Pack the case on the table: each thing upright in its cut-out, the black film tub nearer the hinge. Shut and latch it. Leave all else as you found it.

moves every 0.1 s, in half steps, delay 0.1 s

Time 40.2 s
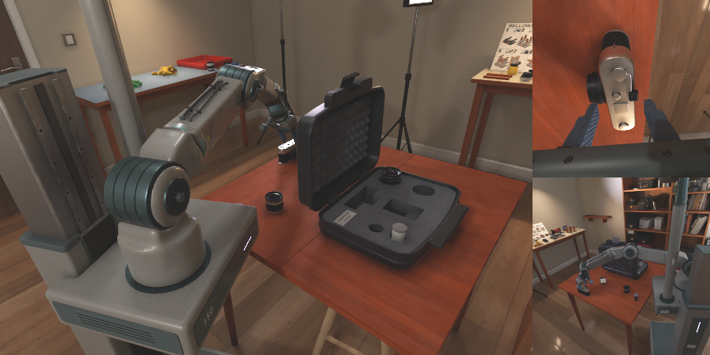C530 R515632559529591531427500568056e477550461

hold
hold
R500498500500500500460
R500500500500500500460
R498500500500500500464
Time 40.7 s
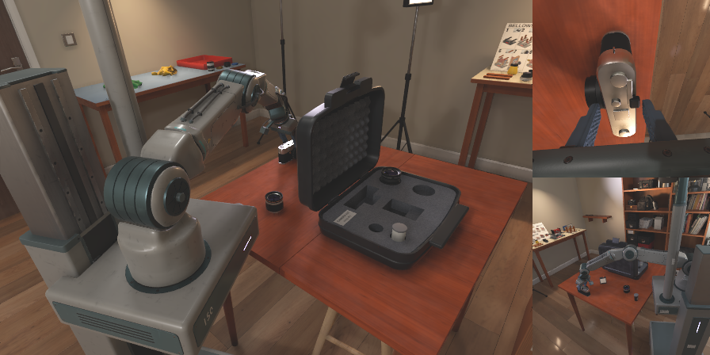C530 R515634560529591531427500568036e477552461

hold
R498494500
R499470498
R496442491
R486424464
R471426432
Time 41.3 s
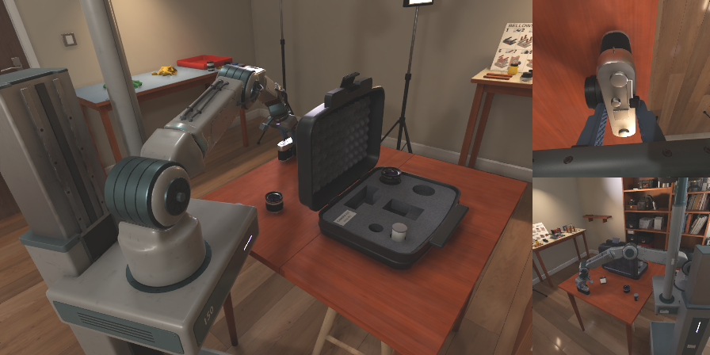C530 R515629559528591531427500568036e477547460

R461446411
R458468400
R457484395
R457488395
R456490397
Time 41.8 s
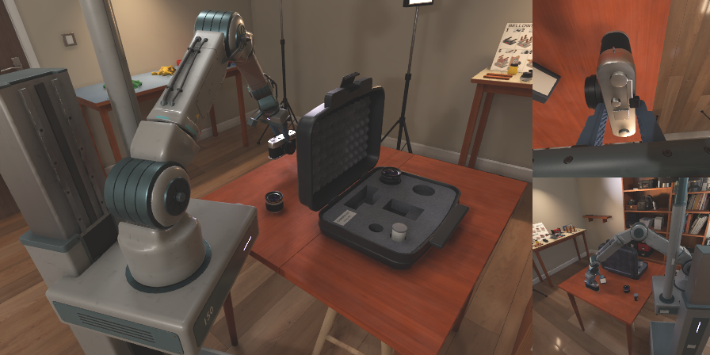C530 R505617536529591531427499568036e471515446

R456490397
R457490395
R457490395
R456490397498500500500
R459490396496500499500
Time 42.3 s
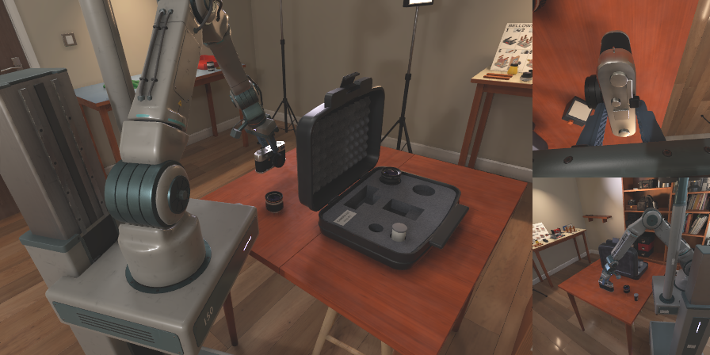C530 R494615507528591531427499568036e459497433

R466490393494500501500
R470492390491500504500
R479492388484500507500
R486492386479500510500
R494492384474500512500
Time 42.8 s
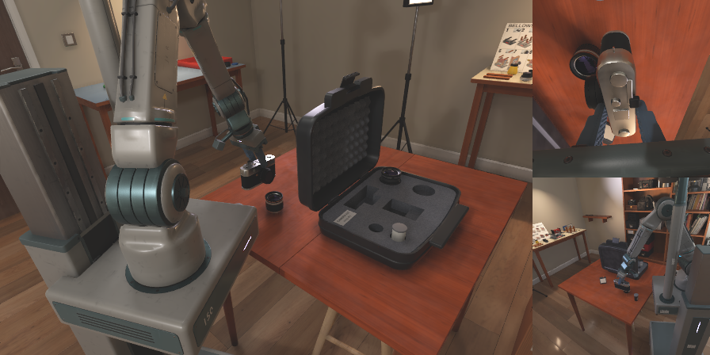C530 R485614478526593524427502568036e452486418

R505492382472500516500
R517490385471500520500
R526490389474500525500
R535490395481502526500
R546490402490504524500
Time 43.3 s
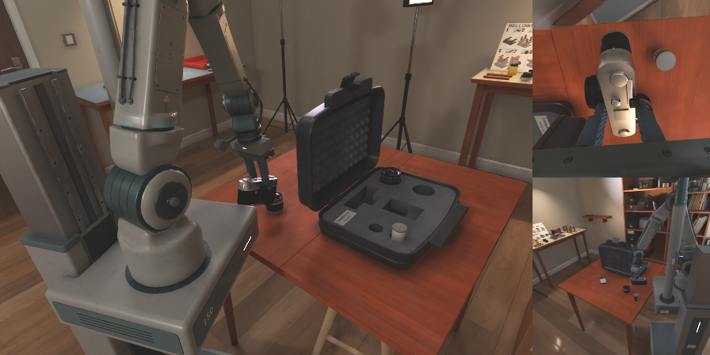C530 R488612446510599501426507567036e462481401

R558490409499504522500
R565496400502498519500
R576502419513498507500
R564500447513498499500
R532498477
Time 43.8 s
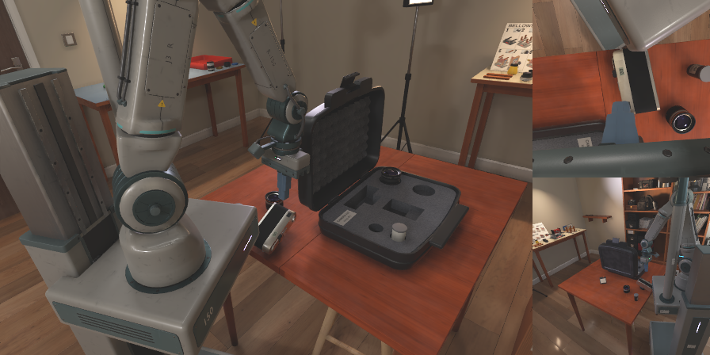C530 R504610423493600504429492570000e470480388

hold
R500500502500500500500
hold
hold
R494514501505502505540
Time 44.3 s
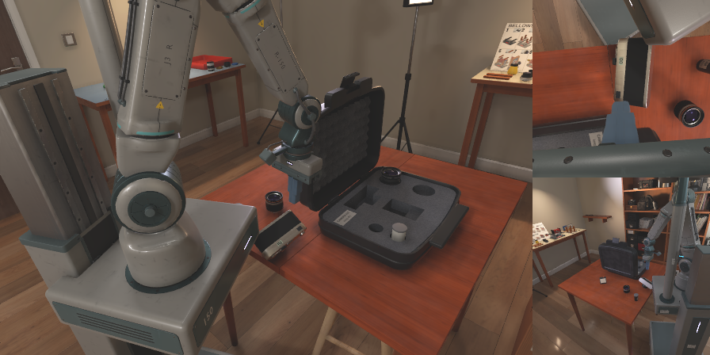C530 R508610420494600507429491569000e472480386

R487528501512502509540
R484538500518502512540
R479542501519502515540
R481544504521504517540
R481544504519504515523
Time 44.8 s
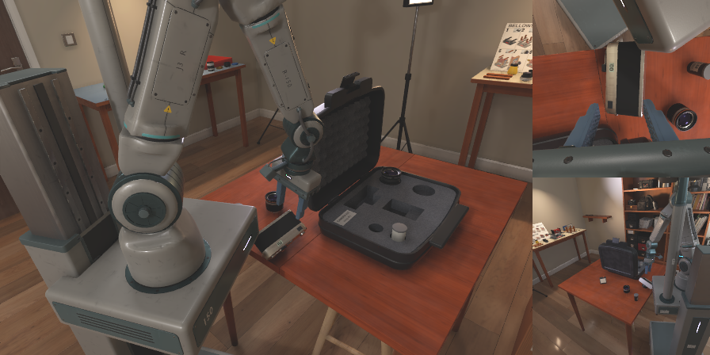C530 R505618420485597518431477569069e482484383

R481544504518504512500
R482544506514502511500
R483544510510502509500
R485544513507502504500
R487538511
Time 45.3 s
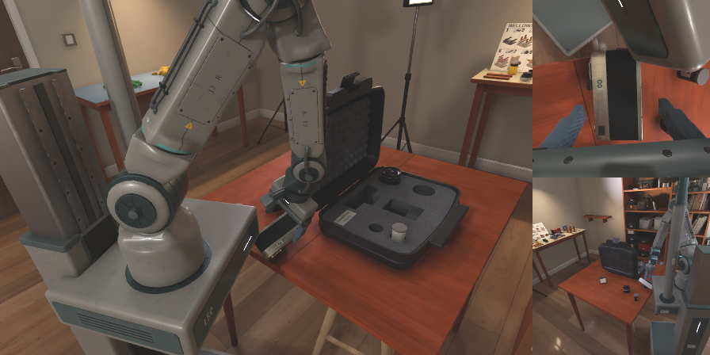C530 R500630422474591532437459566092e502495374

R491532512502500500500
R494518509
hold
hold
hold
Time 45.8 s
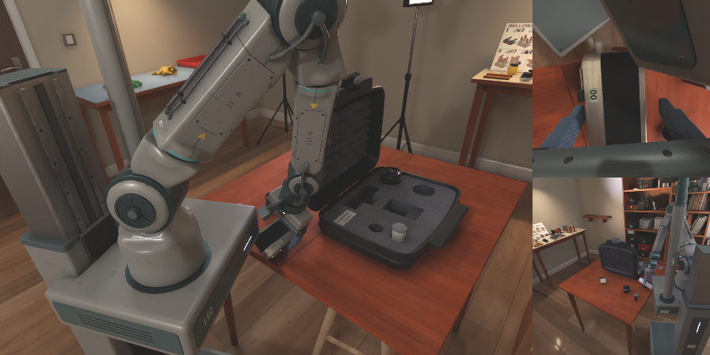C530 R498637424474591533437458565092e510502373

R503502497503504503500
R504502493507508506460
R504500493505506503460
R500500498501502502460
R500500502500500500490
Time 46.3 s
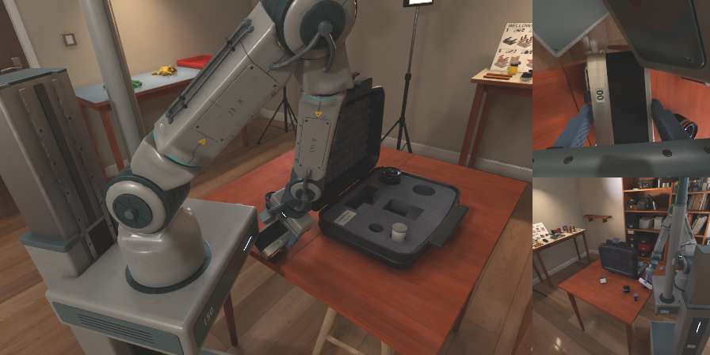C530 R498638423473589537441454566071e512504368

R500500500498500500490
R502500499493502494490
R507498497486504490500
R512498493477506486500
R517496490471506483500
